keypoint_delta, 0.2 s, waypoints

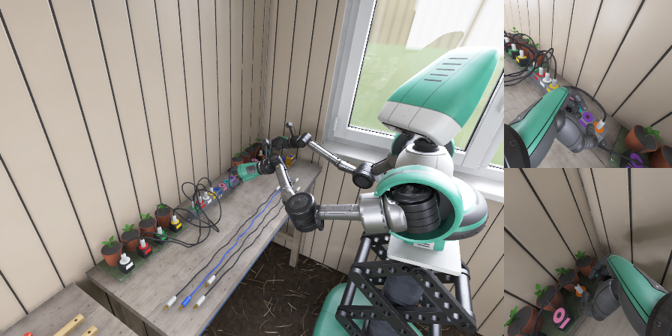R 110 640 1327, -82 57 1, 3 3 100, 16, tips 17 25 107, 17 68 108, 7 43 74, -10 41 64, -22 40 57. L -41 642 1082, -34 58 74, 91 0 42, 17, tips 17 -25 107, 17 -69 108, 7 -44 74, -10 -41 64, -21 -39 59. Base. Camera 734, 2 50 87, 100 -3 0

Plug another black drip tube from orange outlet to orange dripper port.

R522463473516518488510514497t500498500i499502500m500500500r500500502l500500502 L511465459514515491505513491t500502500i500498500m500500500r500500500l500500500 B500501500
